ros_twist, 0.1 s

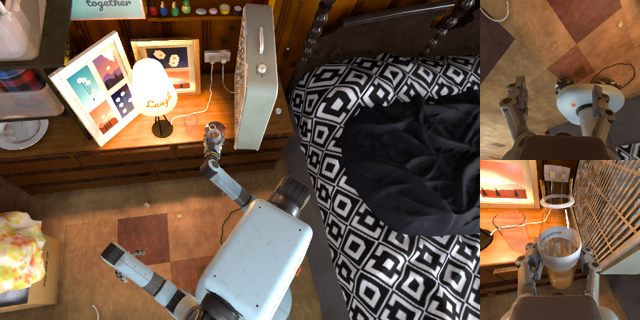R 514 -427 672, 45 -81 -37, -83 -53 15, 58. L 469 241 508, -16 0 -99, 0 -100 0, 104. Camera 124 183 1942, 16 -41 -90, -83 -55 10

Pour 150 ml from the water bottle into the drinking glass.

right_twist: {linear: {x: 0.128, y: -0.099, z: 0.000}, angular: {x: -0.23, y: 0.65, z: -0.07}}
right_gripper: {position: 0.057}
left_twist: {linear: {x: 0.000, y: 0.000, z: 0.000}, angular: {x: 0.00, y: 0.00, z: 0.00}}
left_gripper: {position: 0.104}
